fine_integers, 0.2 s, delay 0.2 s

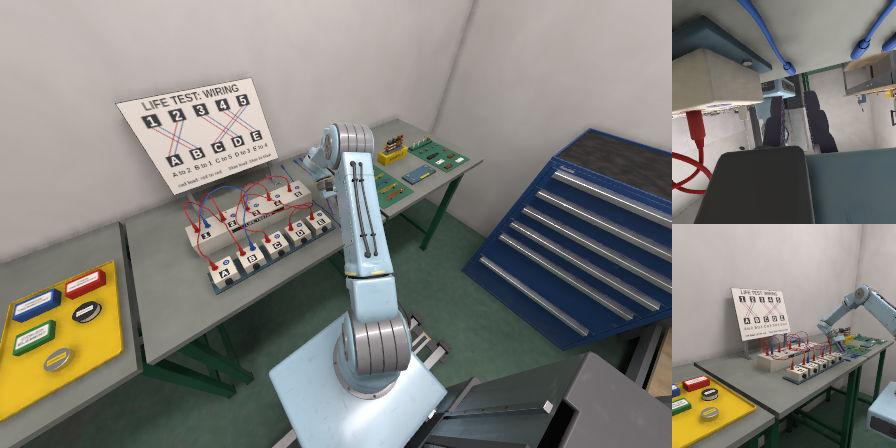R 485 -216 909, -71 12 -70, -16 -99 0, 21. Base. Camera 3 138 1498, 54 -40 -74, -60 -80 0
48521,-21563,90852,-28275,2341,11980,2068,0,0,0

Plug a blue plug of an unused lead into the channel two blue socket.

45387,-21099,87602,-27871,2259,12936,2068,1,-15,0
